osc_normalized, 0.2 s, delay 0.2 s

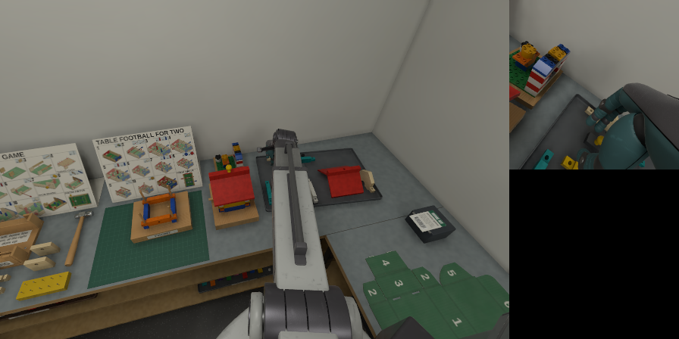R 599 -380 178, 0 2 -100, 89 -45 -1, 32, tips 15 24 122, 23 71 123, 6 71 123, -8 31 78, -18 32 70. Base. Head -36 46. Camera 19 123 912, 56 -40 -72, -58 -81 0

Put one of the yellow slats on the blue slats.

[-0.064, -0.162, -0.210, -0.005, 0.001, -0.002, 0.31, 0.000, 0.000, 0.000, 0.000, 0.000, 0.000, 0.000, 0.000, 0.000, 0.000, 0.000, 0.000, 0.000, 0.000, 0.000, 0.000, 0.000, 0.000, 0.000, 0.000]
